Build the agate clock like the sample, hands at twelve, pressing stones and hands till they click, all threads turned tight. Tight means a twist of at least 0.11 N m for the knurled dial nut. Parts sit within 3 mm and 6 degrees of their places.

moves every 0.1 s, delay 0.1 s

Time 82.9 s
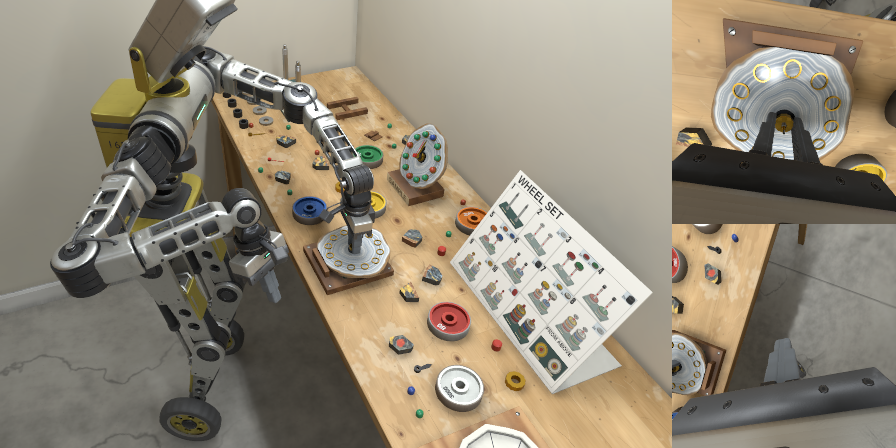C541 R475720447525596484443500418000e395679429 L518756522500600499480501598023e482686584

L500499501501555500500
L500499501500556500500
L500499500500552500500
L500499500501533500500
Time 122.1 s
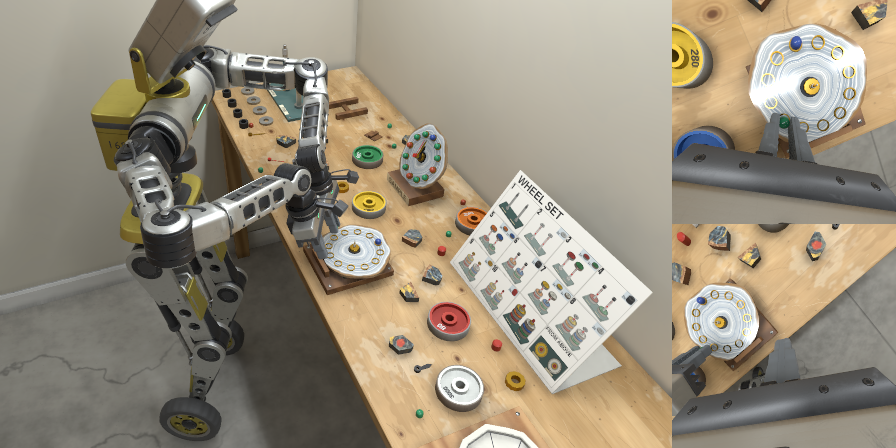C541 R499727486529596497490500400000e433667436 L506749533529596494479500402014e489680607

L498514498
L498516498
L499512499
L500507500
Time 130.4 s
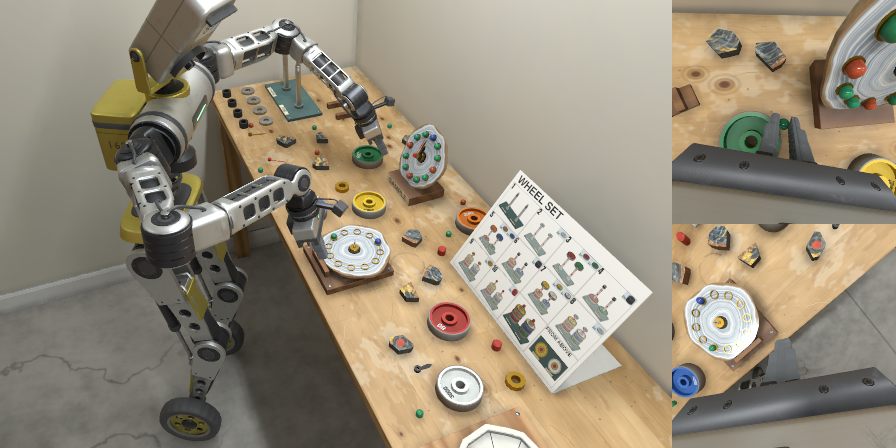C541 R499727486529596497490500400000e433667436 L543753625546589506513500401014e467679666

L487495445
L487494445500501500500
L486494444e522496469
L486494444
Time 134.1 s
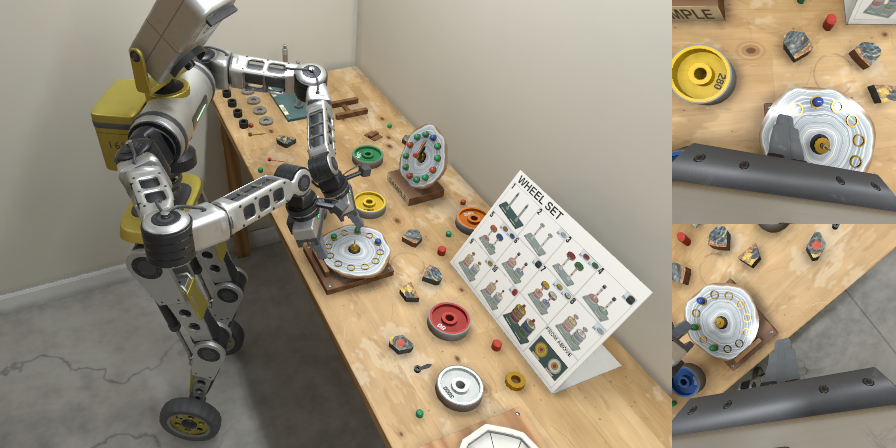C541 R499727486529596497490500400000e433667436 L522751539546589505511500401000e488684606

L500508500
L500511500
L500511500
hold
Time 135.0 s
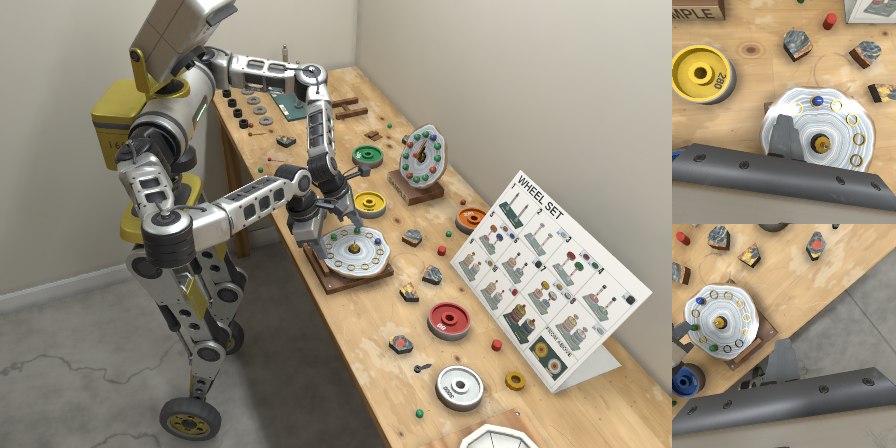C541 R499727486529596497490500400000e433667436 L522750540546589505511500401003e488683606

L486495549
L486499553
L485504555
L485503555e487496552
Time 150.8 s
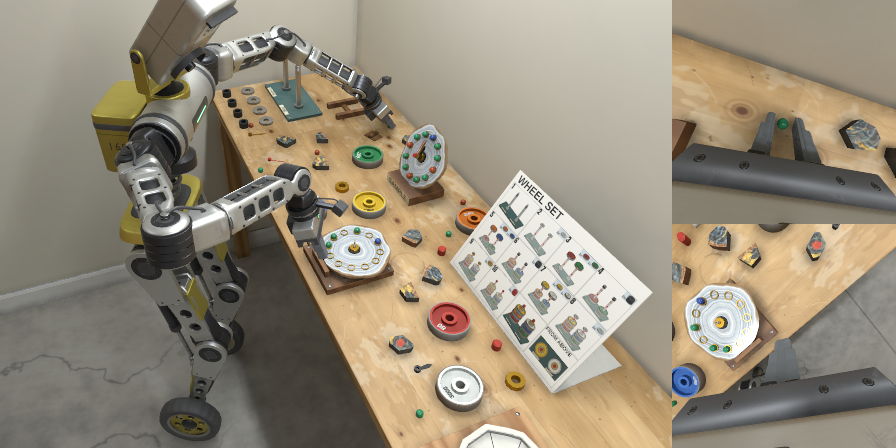C541 R499727486529596497490500400000e433668436 L554765686552581529548500412025e462686670

hold
L500500500500500499475
hold
L500500500
hold
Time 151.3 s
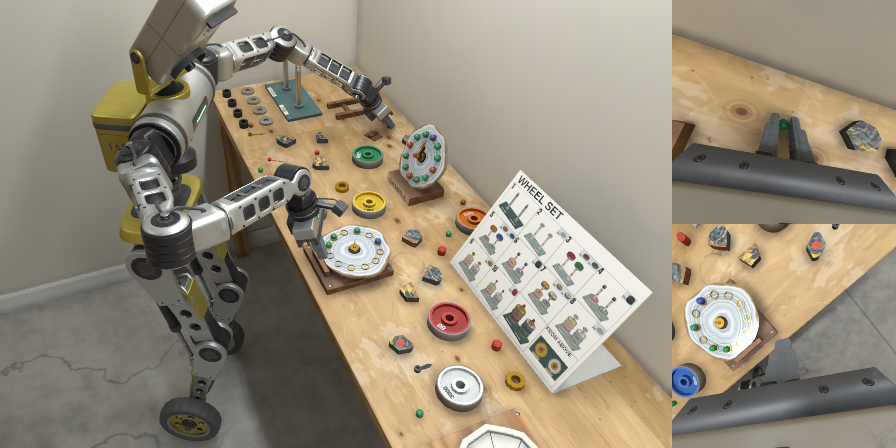C541 R499727486529596497490500400000e433668436 L555765686553580529548500412014e463686670

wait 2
L500488500
L499476496
L497474481500501501500
L495481465500503501500
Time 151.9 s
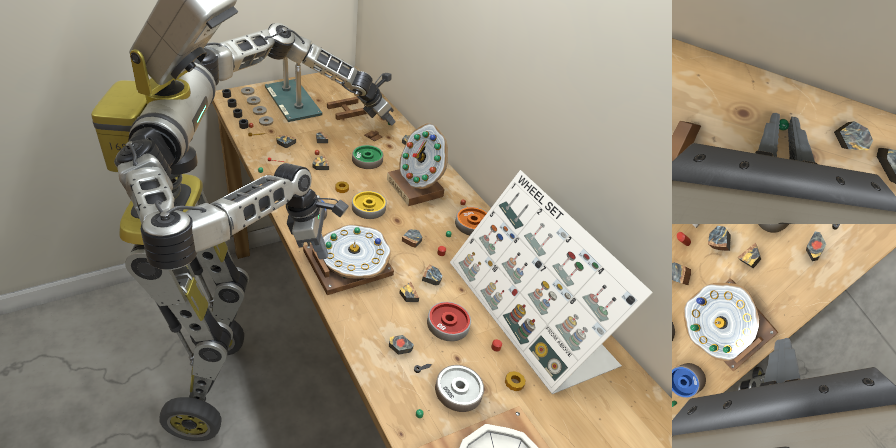C541 R499727486529596497490500400000e433668436 L554760686553580529548499412014e461684672

L493489453500504500500
L492494448500504500500e501492500
L491497446500504500500
L492498446500504500500
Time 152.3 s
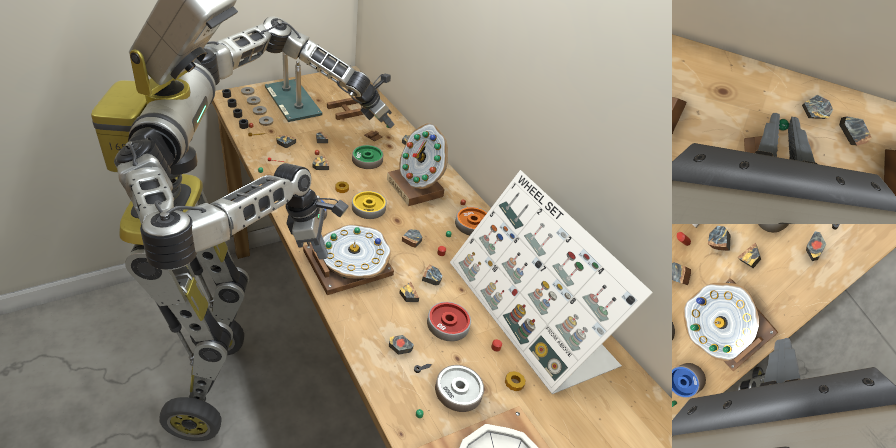C541 R499727486529596497490500400000e433668436 L551755668554580526544500410014e459680673

L492498446500504500500
L492497446500504500500
L491498446500504500500e515497488
L491498446500504500500e518496484
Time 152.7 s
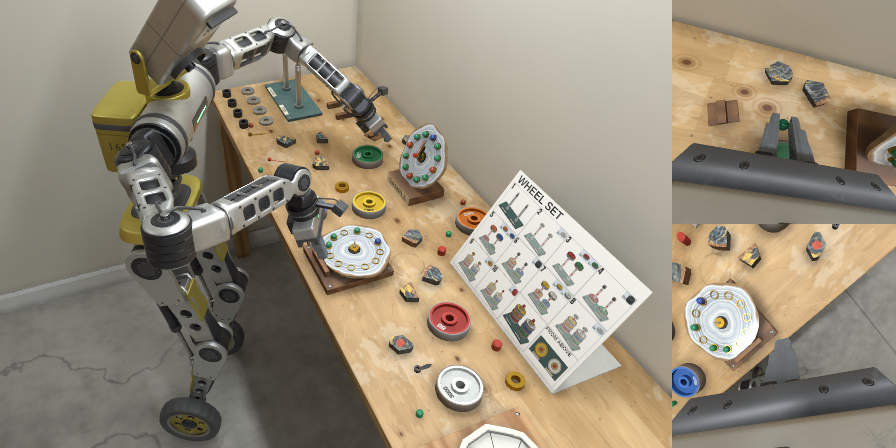C541 R499727486529596497490500400000e433668436 L548753645555580523538500408014e463680670

L492497446500504500500e519498481
L492497447500504501500e519500480
L491497446499504501500e520500477
L491497446499504500500e520500474
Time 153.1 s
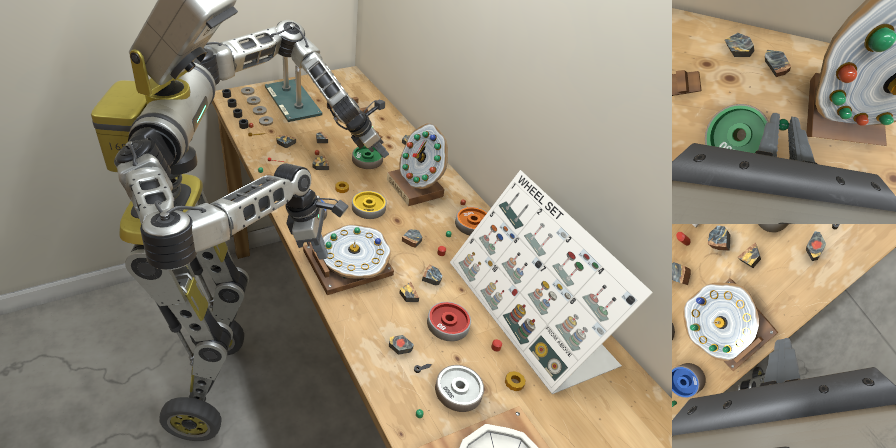C541 R499727486529596497490500400000e433668436 L544752625556580520534500406014e471679662

L491498446500504500500e521501471
L491498446500504500500e520502468
L491497446500504500500e519501466
L491497446500504500500e517501463
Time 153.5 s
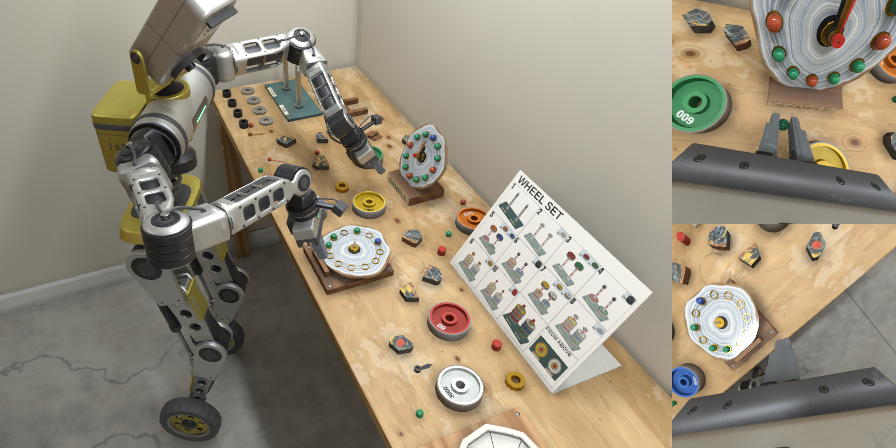C541 R499727486529596497490500400000e433668436 L540751599557580516528500404014e480679650

L492497447500504500500
L492497447500504500500
L491497446499504500500
L491497446499504500500
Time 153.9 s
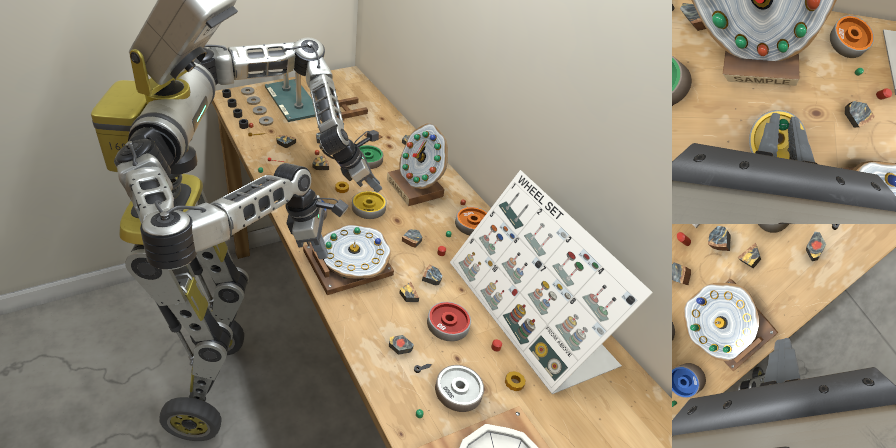C541 R499727486529596497490500400000e433668436 L536750576558580513522500402014e486680634

L492497446500504500500e507500455
Re500500500 L492497447500504500500
L492496450500504499500
L492497455500504499500
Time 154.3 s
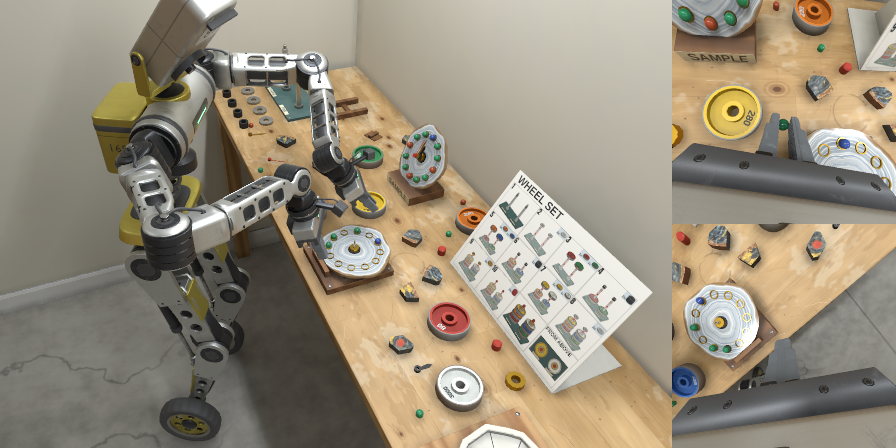C541 R499727486529596497490500400000e433669436 L532749553558581510516500401014e489681615

L494499465500503500500
L496498474499502500500
L498499486
L499500495
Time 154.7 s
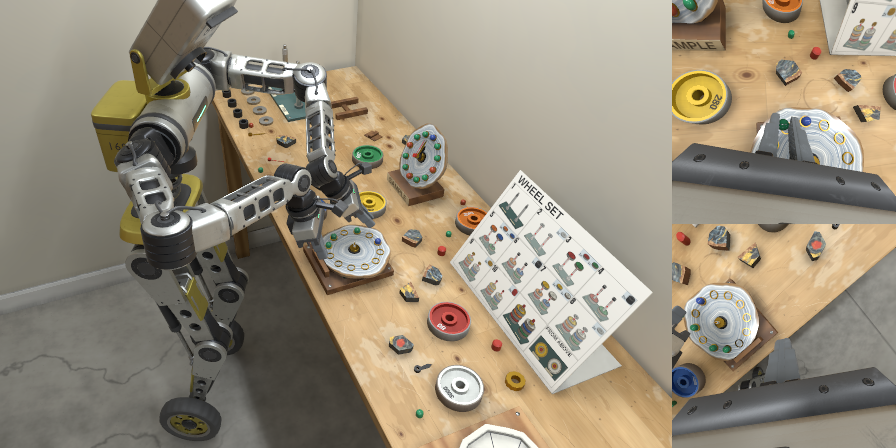C541 R499727486529596497490500400000e433668436 L529748537559580507512500401014e488682602

hold
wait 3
L501500501
hold
hold
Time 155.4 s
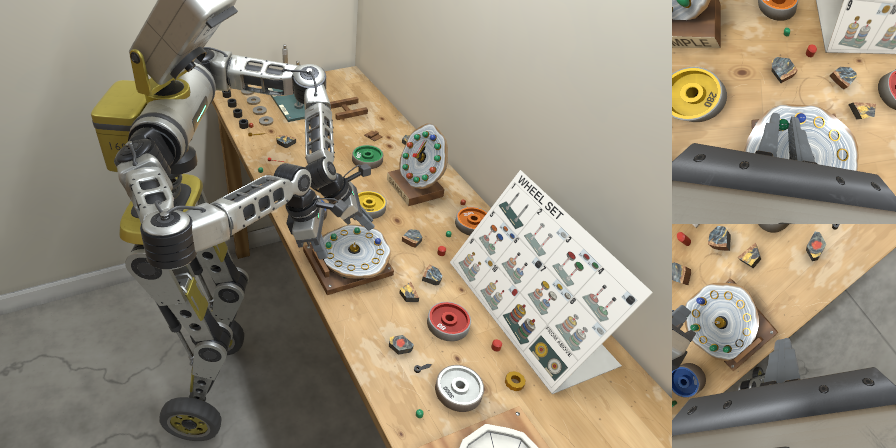C541 R499727486529596497490500400000e433668436 L529748536559580507512499401014e488682601

hold
L501508499
L501516498
L501517499
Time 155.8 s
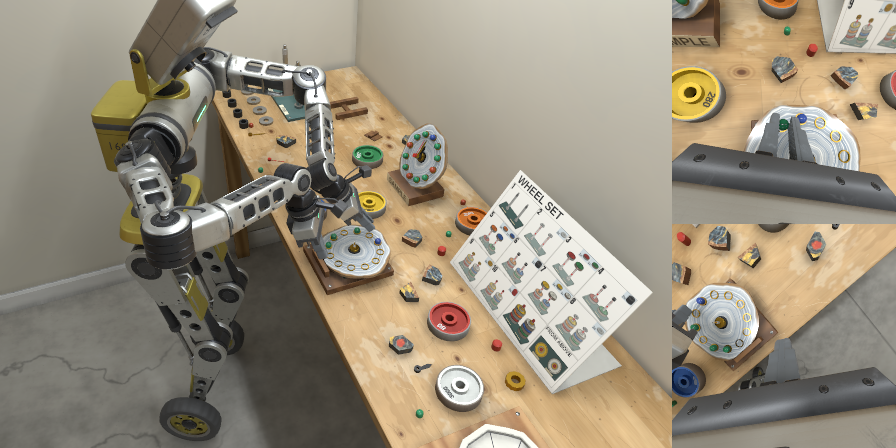C541 R499727486529596497490500400000e433668436 L529750536559580507512499401014e488683601

L500513500
L500508500
L500503499500500500510
L499501500501500500507
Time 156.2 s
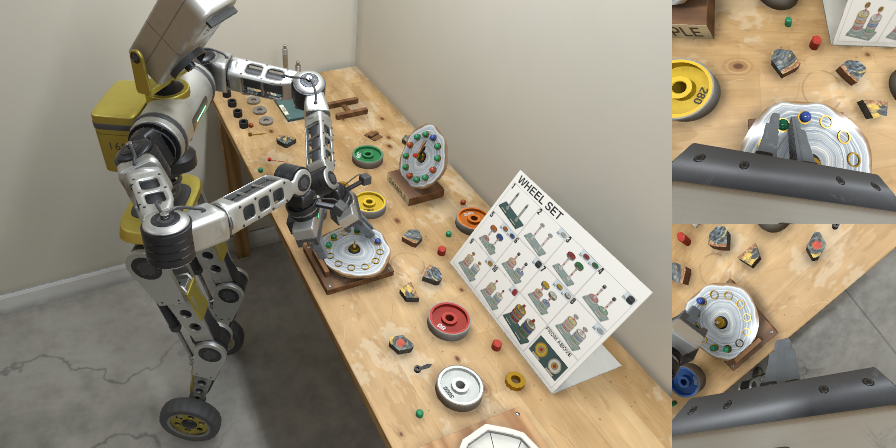C541 R499727486529596497490500400000e433668436 L529754536559580507512499401014e487686599

hold
hold
L500498500
L501492500
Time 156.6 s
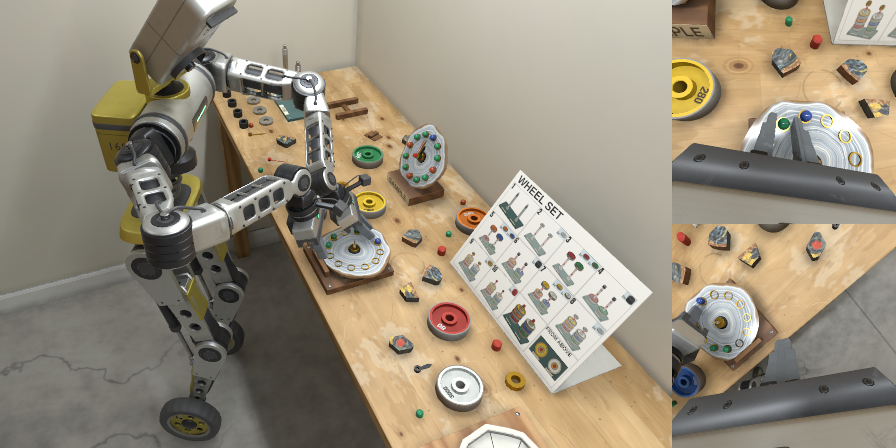C541 R499727486529596497490500400000e433668436 L529755536559580507512500401021e487686599

L501487500
L501490500
L502496500500500500479
hold
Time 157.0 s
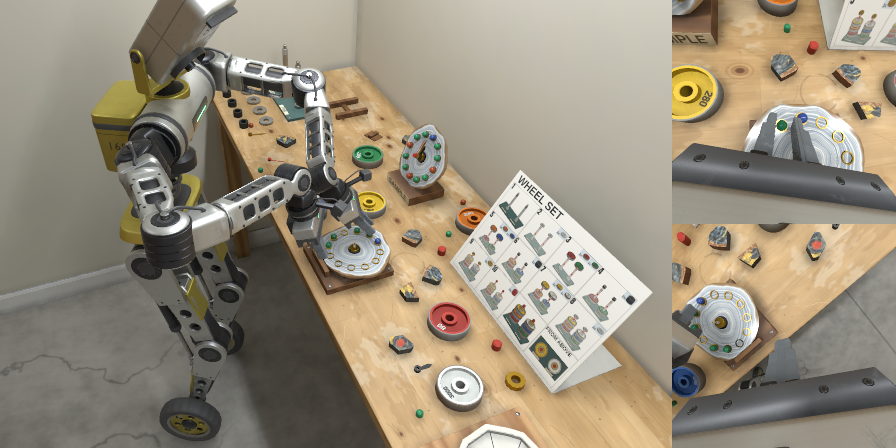C541 R499727486529596497490500400000e433668436 L529751536559580507512500401021e487684600

L501502500
L500505500
L500508500
L500508500
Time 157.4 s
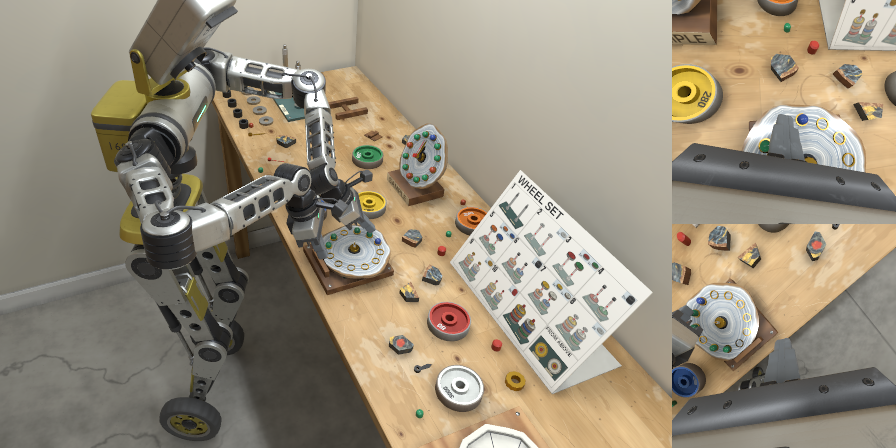C541 R499727486529596497490500400000e433668436 L530752536560580507512500401000e487685599

L500510500
hold
L500510500
hold
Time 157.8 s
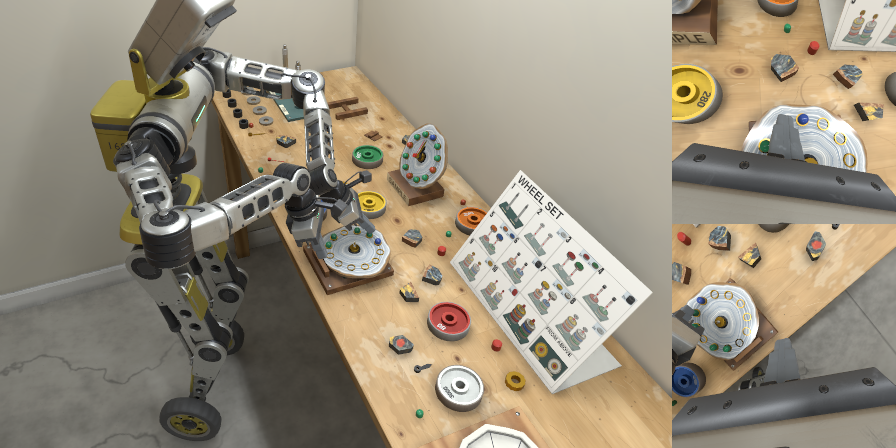C541 R498727486530595497490500400000e433668436 L530752536561579507512500401000e487685599

hold
L500498500
L499486503500500502525
L495480516499499502500
L488483532499497503500
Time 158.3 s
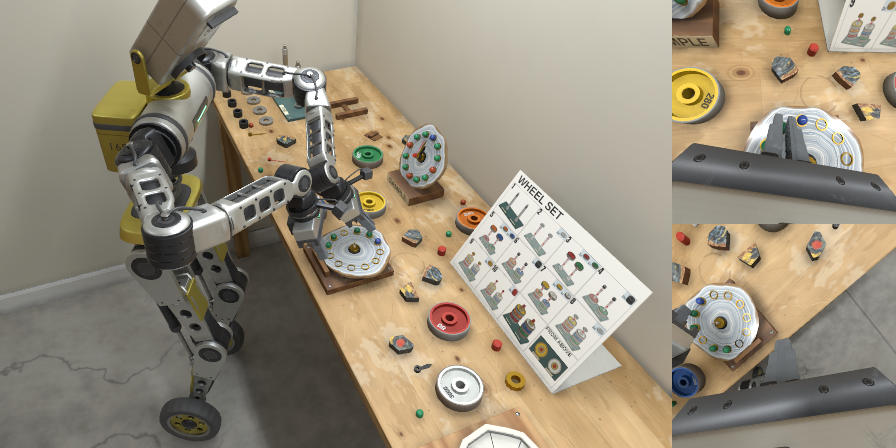C541 R499727486529596497490500400000e433668436 L530749537559580508512500401021e488684600

L484493543499496504500
L482501548498496505500
L481504550498496505500
L480505551499496505500
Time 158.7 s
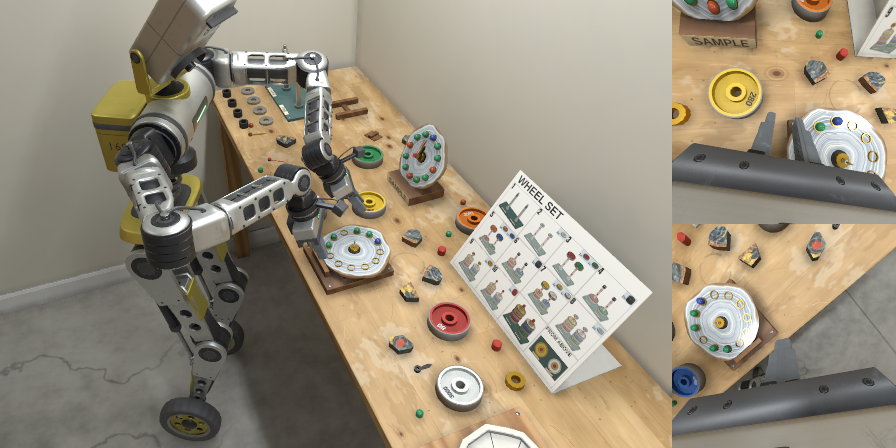C541 R499727486529596497490500400000e433668436 L523746555554584508517499402025e489680617

L480506551499495505500e491496546
L480506550499495505500
L481505550499496505500
L481505550499496505500
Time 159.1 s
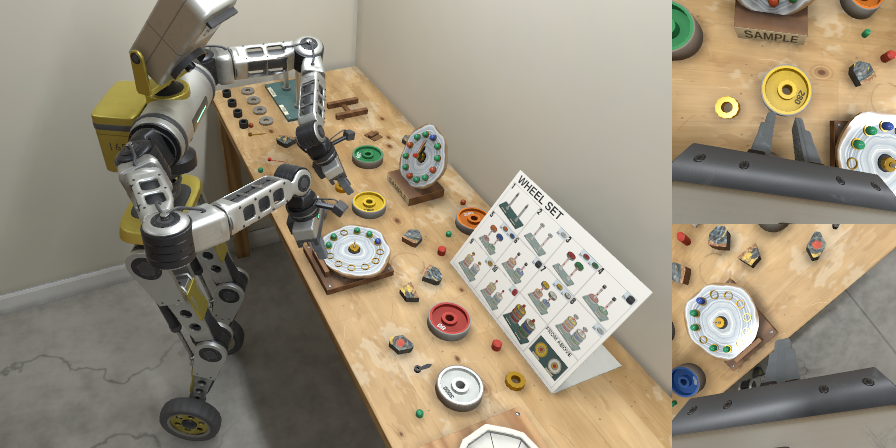C541 R499727486529596497490500400000e433668436 L514748576548587510524498403025e485679637

L481505550499495504500
L480505550500495504500e473498543
L480505550500496505500e469497542
L481504549499496505500e463499543
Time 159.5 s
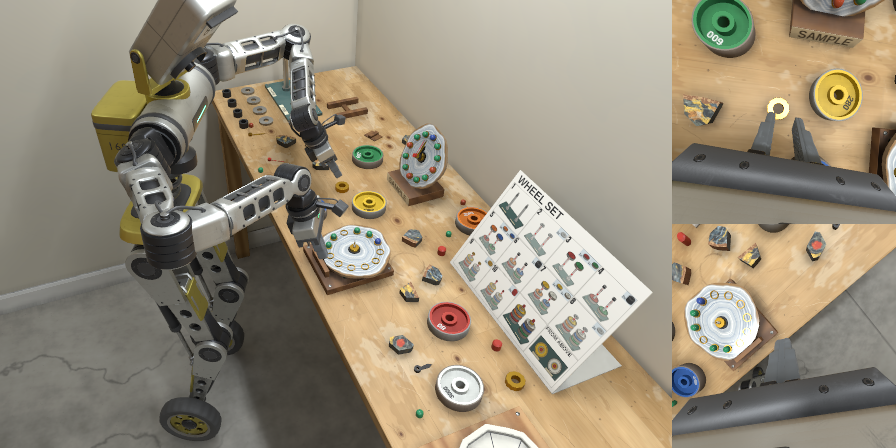C541 R499727486529596497490500400000e433668436 L506750598541590512530499405025e475679657

L481505550499496505500e458501541
L481505550499495505500e455501537
L480505550499495504500e451501533
L480505549499496504500
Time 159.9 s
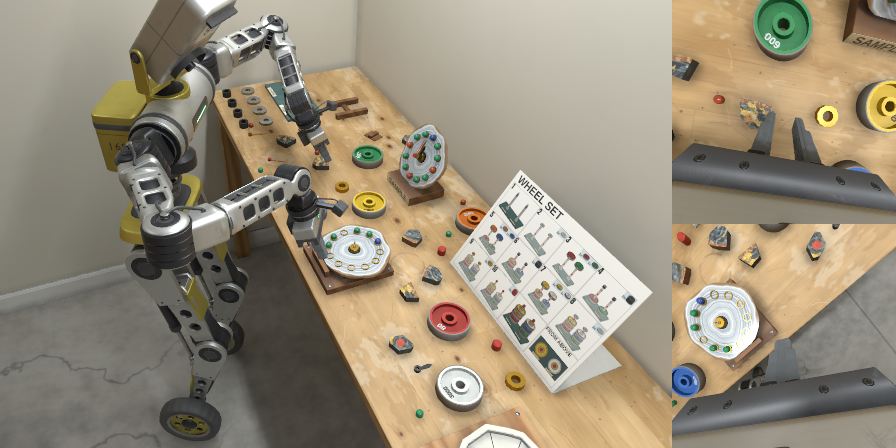C541 R499727486529596497490500400000e433668436 L498752619534593512536499407025e457679675

L481504546499496504500
L484504543499496504500
L487503533499497504500
L491502523
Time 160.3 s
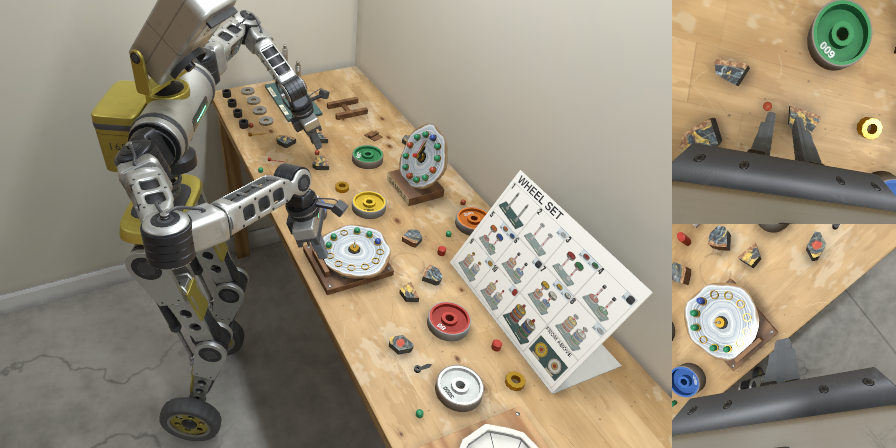C541 R499727486529596497490500400000e433668436 L491754638528595512541499409025e435680685

L496501512500499501500
hold
hold
L500500500
L500502500
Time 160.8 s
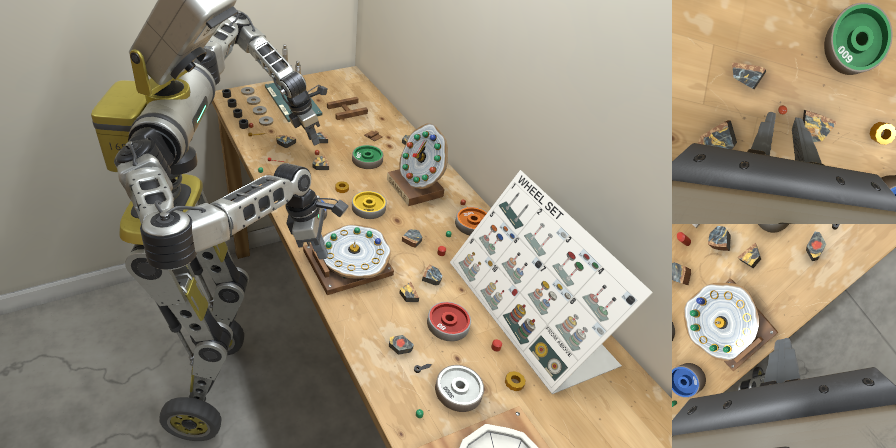C541 R499727486529596497490500400000e433668436 L489754643527596512542500409025e428681687

L501508501
L502516502
L504520502
L505521502
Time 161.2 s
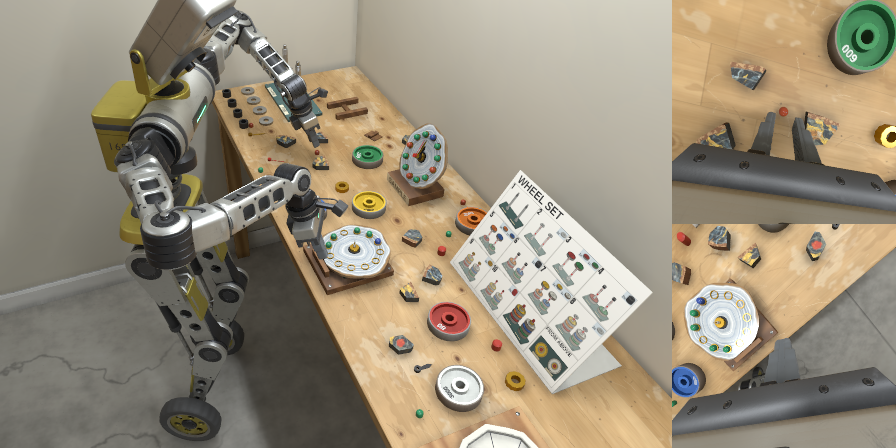C541 R499727486529596497490500400000e433668436 L490758643527596512542500409025e429681687

L504518502
L504514502
L502508501
hold
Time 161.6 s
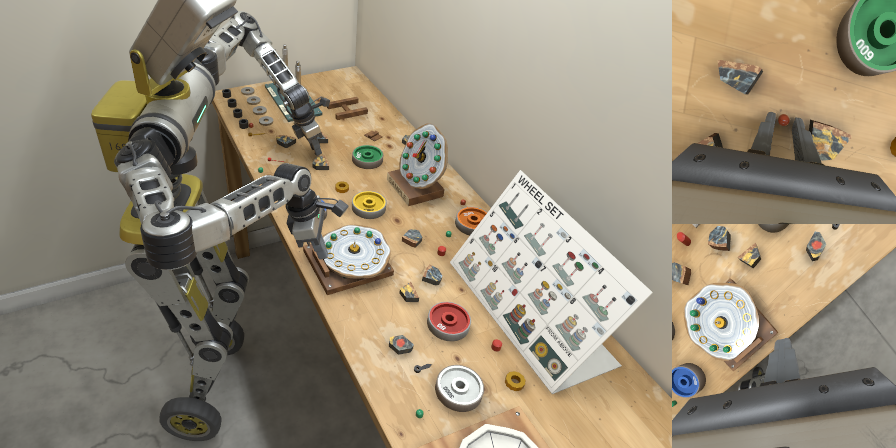C541 R499727486529596497490500400000e433668436 L492765644527596512542500409025e433682686

hold
L500500500500500500475
hold
hold
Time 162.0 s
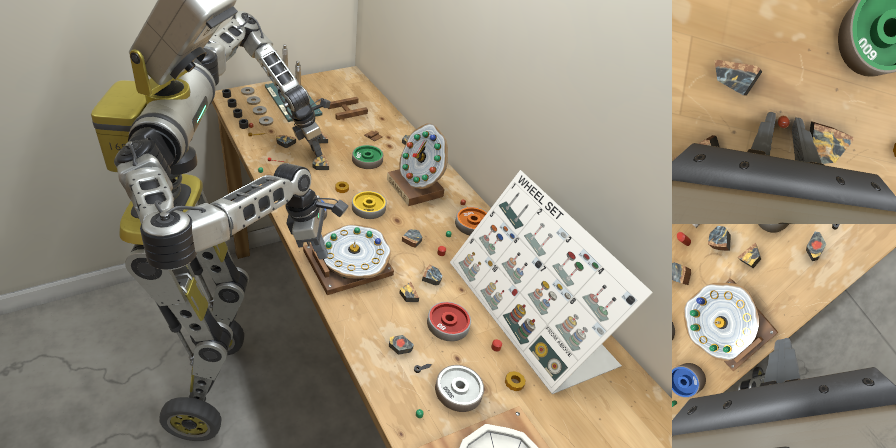C541 R499727486529596497490500400000e433668436 L492766644527596512542500409015e434682686

hold
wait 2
L497488498
L494476494
L497474479500502500500
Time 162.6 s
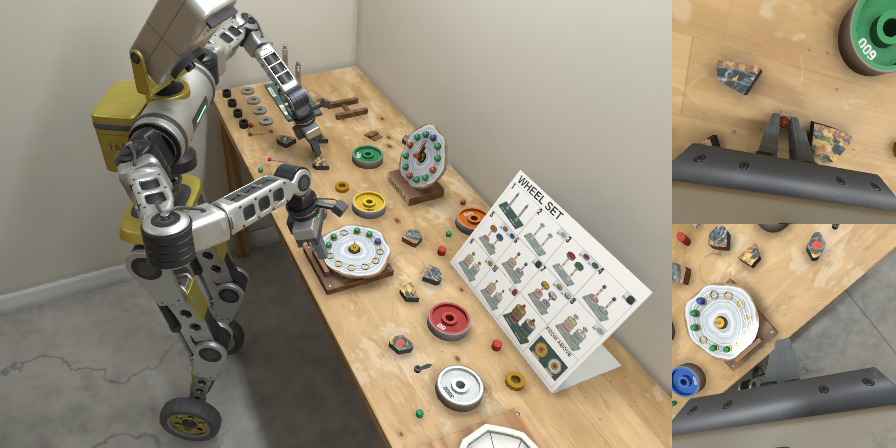C541 R499727486529596497490500400000e433668436 L491764644527596512542500409014e433682686

L503480463500503500500
Re500501500 L509487452501504500500e548494484
L512493448500505500500e556493477
L513496447500506500500e556494472
